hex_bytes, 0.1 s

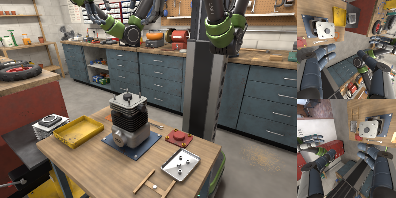R -171 -10 734, 53 74 -41, -59 67 45, 54, tips 0 -36 145, 12 35 146, -12 35 146. L -28 -10 624, -53 75 40, -59 -67 45, 53, tips 0 36 146, 12 -35 147, -12 -34 147. Base. Camera 549, -2 44 90, 100 4 0

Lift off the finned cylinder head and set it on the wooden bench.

80285F86A80080080091A8008008008008008008008008008017A286980080080093D800800800800800800800800800800800800
